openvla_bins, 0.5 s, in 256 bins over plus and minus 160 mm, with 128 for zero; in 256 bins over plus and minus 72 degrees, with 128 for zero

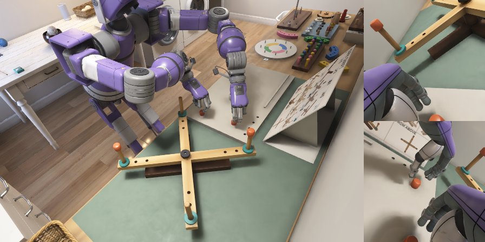R 85 -67 1012, 10 71 70, 67 47 -58, 39, tips 15 20 124, 24 73 126, 6 74 125, -10 40 66. L 222 -24 952, 10 71 70, -4 -70 71, 38, tips 15 -20 125, 23 -74 125, 7 -73 126, -10 -40 66. Base. Camera 736, -10 -71 -70

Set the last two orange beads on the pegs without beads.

132 142 144 128 128 128 102 128 128 128 128 128 128 128 128 128 128 128 128 129 143 142 128 128 128 102 128 128 128 128 128 128 128 128 128 128 128 128 128 128 128
